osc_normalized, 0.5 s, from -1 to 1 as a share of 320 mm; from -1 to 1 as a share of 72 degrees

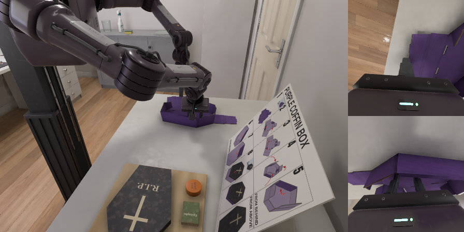R 500 34 818, 8 46 -88, -99 16 -1, 38. L 449 230 834, 0 1 -100, 2 -100 -1, 0. Base. Camera 388 -748 1320, 2 84 -54, 100 -3 -2

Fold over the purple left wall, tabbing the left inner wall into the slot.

[0.000, -0.001, 0.000, 0.000, 0.000, 0.000, 0.30, 0.001, -0.077, 0.129, 0.000, 0.000, 0.000, 1.00, 0.000, 0.000, 0.000]
